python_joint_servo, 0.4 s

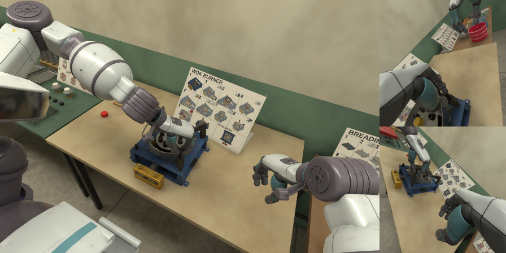R joints 137 101 -94 129 100 -65 -7, 504 -428 241, -1 -1 -100, 82 58 -1, 36, tips 21 30 153, 34 86 154, 9 87 154. L joints 140 27 -107 130 59 -56 70, 548 -119 186, 5 1 -100, -70 71 -3, 5, tips 22 -45 153, 33 -71 154, 9 -69 154. Torso joints 390. Base. Camera 102 -351 768, 67 30 -68, 46 -88 6
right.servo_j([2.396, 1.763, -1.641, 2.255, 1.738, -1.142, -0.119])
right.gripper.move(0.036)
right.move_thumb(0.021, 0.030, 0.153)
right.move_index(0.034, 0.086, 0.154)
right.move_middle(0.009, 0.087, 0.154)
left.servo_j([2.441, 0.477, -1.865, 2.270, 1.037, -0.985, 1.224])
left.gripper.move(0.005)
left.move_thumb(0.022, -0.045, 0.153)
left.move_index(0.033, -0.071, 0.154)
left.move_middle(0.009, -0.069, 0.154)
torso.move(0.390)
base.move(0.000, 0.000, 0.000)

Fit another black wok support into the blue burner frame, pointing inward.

right.move_index(0.034, 0.085, 0.154)
left.servo_j([2.426, 0.475, -1.876, 2.270, 1.011, -0.983, 1.234])
left.gripper.move(0.000)
left.move_thumb(0.024, -0.063, 0.147)
left.move_index(0.032, -0.064, 0.151)
left.move_middle(0.008, -0.059, 0.149)
